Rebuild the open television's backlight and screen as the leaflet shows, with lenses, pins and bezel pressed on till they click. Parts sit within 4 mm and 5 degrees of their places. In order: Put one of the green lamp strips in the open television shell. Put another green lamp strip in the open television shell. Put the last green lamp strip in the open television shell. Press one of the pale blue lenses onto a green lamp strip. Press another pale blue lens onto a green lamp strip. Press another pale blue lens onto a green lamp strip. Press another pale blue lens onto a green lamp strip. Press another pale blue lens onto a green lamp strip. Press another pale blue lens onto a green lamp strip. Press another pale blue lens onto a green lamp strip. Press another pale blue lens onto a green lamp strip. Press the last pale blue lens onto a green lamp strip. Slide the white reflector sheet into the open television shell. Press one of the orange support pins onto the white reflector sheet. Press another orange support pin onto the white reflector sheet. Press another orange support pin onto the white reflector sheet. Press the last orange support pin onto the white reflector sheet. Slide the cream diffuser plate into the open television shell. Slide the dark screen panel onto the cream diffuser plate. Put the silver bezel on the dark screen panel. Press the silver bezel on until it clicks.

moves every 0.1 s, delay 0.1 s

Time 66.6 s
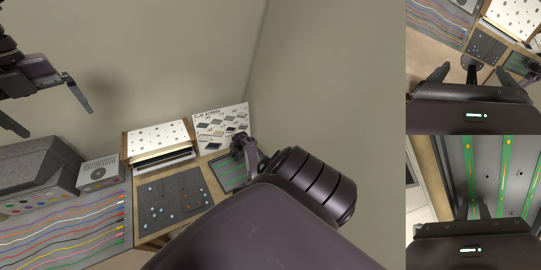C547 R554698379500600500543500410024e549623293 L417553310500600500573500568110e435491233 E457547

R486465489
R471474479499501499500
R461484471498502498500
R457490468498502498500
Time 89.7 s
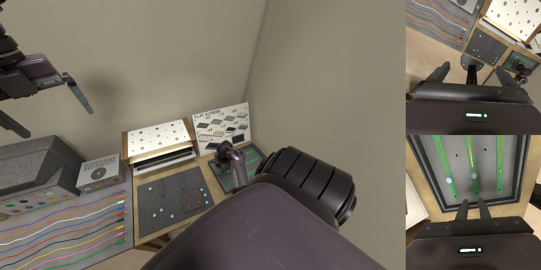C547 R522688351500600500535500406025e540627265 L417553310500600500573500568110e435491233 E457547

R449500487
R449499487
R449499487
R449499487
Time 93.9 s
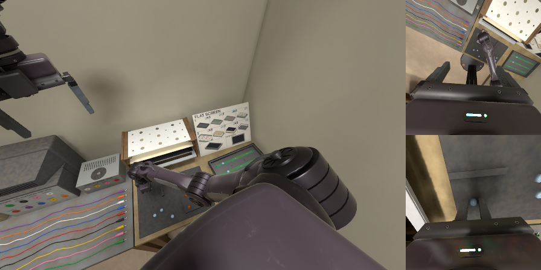C547 R423701328500600500535500406025e501613293 L418553310500600500573500568110e436491233 E457547

hold
R502499499501500501476
R502499499
R502499499500500500500
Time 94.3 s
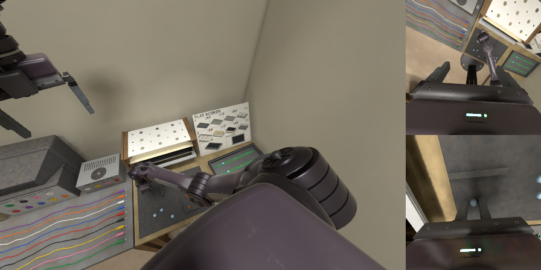C547 R423701328499600500535501406025e501614293 L418553310500600500573500568110e435491233 E457547

hold
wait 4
R501499499
hold
R500499499e495495506
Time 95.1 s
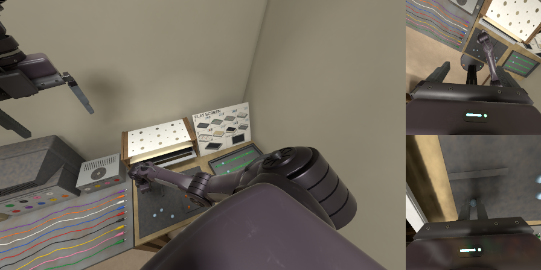C547 R423701328500600500535500407015e501613293 L418553310500600500573500568110e435491233 E457547

R501490499e500498506
R503473499
R513466500
R533474502
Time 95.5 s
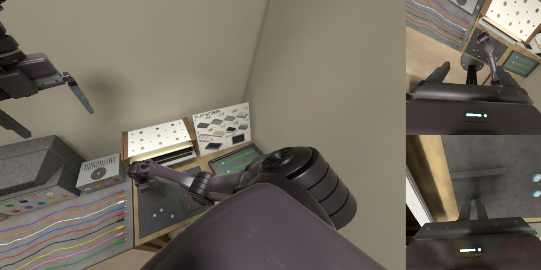C547 R424694328499600500536501407015e506617292 L418553310500600500573500568110e436491233 E457547

R549486504
R554495504
R555499504
R555501504
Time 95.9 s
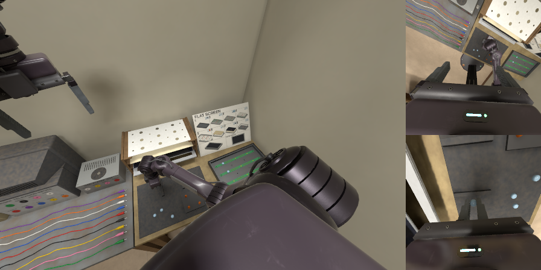C547 R444688330499600500535501407015e524625284 L418553310500600500573500568110e435491233 E457547

R554500505
R554500504
R554500504
R554500504
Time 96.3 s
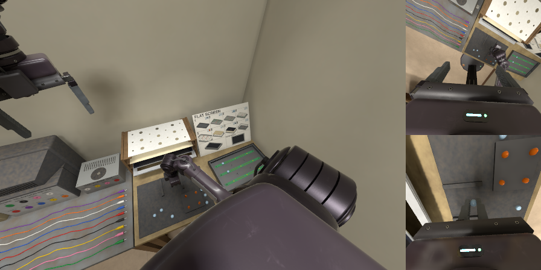C547 R468689332499600500535500407015e537627274 L418553310500600500573500568110e435491233 E457547

R553499504
R553499503
R553500504
R553500504
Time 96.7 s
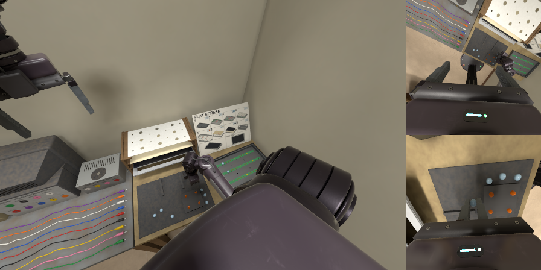C547 R492688334499600500536500407015e544627263 L417553310500600500573500568110e435491233 E457547

R553499504
R553499504
R553499504
R553500504
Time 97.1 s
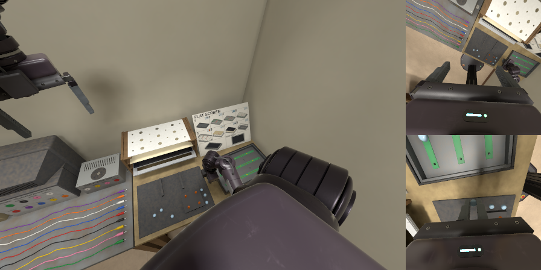C547 R515689337499600500535500407015e542625255 L417553310500600500573500568110e435491233 E457547

R553499504
R553499504
R547504503
R536513502
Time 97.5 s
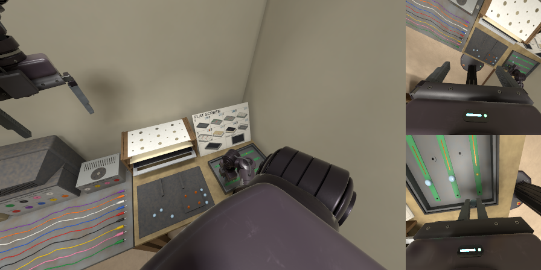C547 R538689339499600500536500407015e538626256 L417553310500600500573500568110e435491233 E457547

R523515502
R510508500
hold
hold
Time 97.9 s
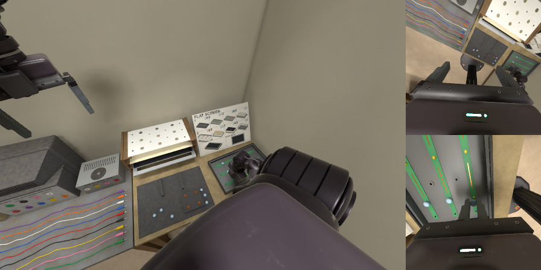C547 R546694339499600500535500407015e543626256 L417553310500600500573500568110e434491233 E457547

hold
hold
hold
R499500499
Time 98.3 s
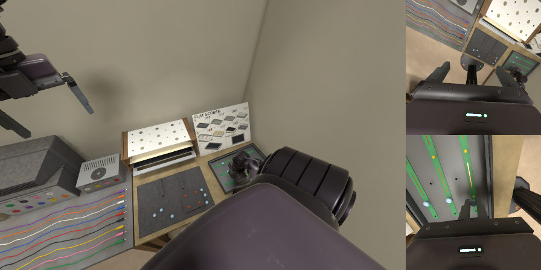C547 R546694339500600500535500406015e544626257 L417553310500600500573500568110e435491233 E457547

hold
hold
hold
hold
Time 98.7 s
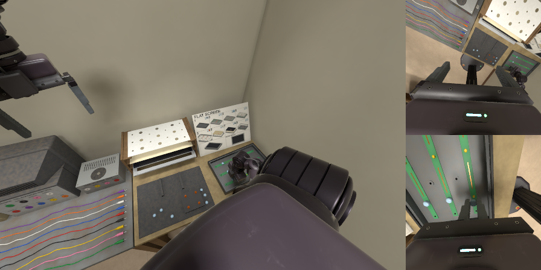C547 R546694339500600500535500406015e544626256 L417553310500600500573500568110e435491233 E457547

hold
hold
R503505499
R505511499e519499505
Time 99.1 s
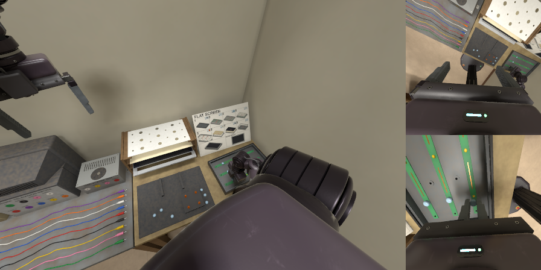C547 R546695340500600500535500406015e545626257 L417553310500600500573500568110e435491233 E457547

R504511499e519499504
R502508499
R500507499
R499506498
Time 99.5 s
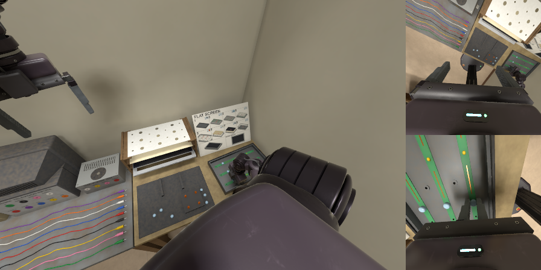C547 R547699339500600500535500406015e551625257 L417553310500600500573500568110e435491233 E457547

R499507498
R499509498
hold
R499509497499500500500
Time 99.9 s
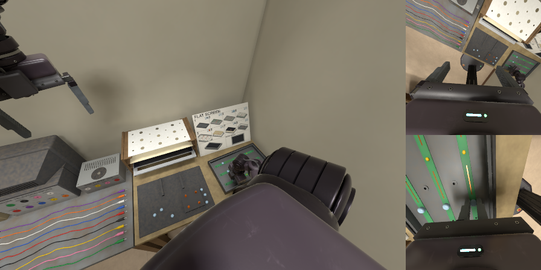C547 R548700341500600501535501406015e553625259 L417553311500600500573500568110e435491235 E457547

hold
hold
R499504498
R499500499499500501510
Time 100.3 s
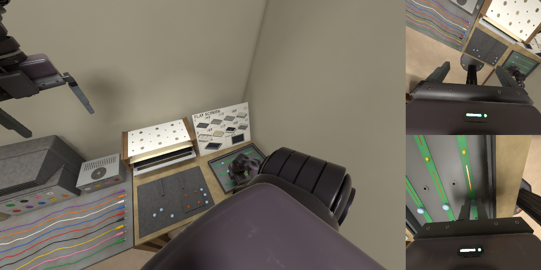C547 R547700340500600500535500406015e553625259 L417553311500600500573500568110e435491235 E457547

R499499499
R499498498500500500500
hold
R500499498
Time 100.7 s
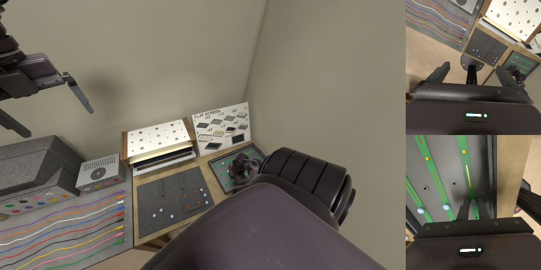C547 R547700339500600500535500406025e551625257 L417553310500600500573500568110e435491233 E457547

hold
R500496499
R497481499
R490467498501500500500
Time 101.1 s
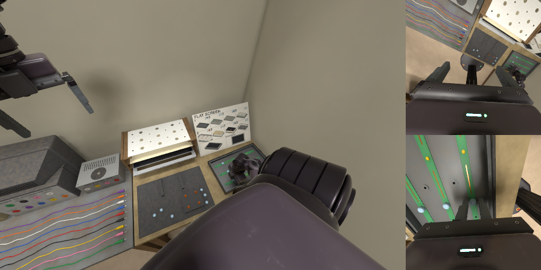C547 R546696340500600500535500407025e548625258 L417553310500600500573500568110e435491233 E457547

R474471496503501500500
R458482495505501500500
R451490494505501500500
R449495493505501501500
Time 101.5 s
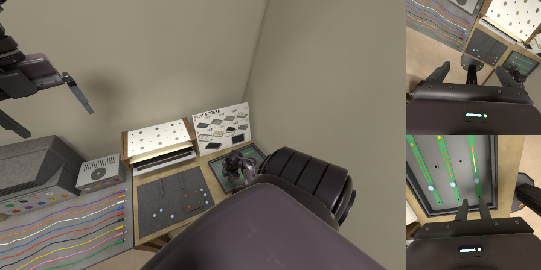C547 R531687338500600506534506406025e547625253 L417553310500600500573500568110e435491233 E457547

R448497492506501501500
R448498491506501501500
R448499488505501502500
R448498485504501502500
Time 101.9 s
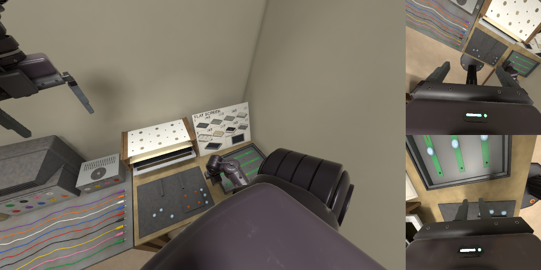C547 R508687335499599514532514406025e562622258 L417553310500600500573500568110e435491234 E457547

R450498481
R452499478
R452500475498499500500
R453501473497499500500
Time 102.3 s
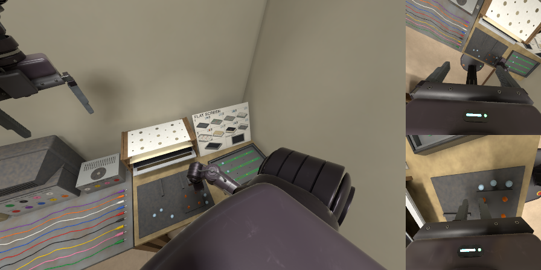C547 R486687326499599515532514406025e562624269 L417553310500600500573500568110e435491233 E457547

R454500472496499500500
R455500471496499500500
R455500470496499500500
R456501469496499500500
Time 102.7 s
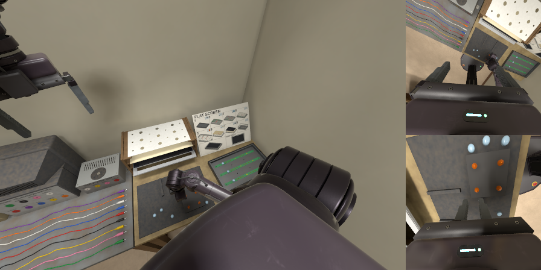C547 R466687313499600509534509406025e549626274 L417553310500600500573500568110e435491233 E457547

R456501469496499500500
R457501469496499500500
R457501469496499500500
R459504471496499500500
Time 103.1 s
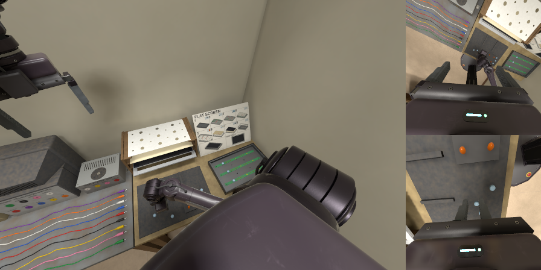C547 R447688300500600503535503406025e534627276 L418553310500600500573500568110e435491233 E457547

R469513478
R481521486499500500500
R493515493
R499504498
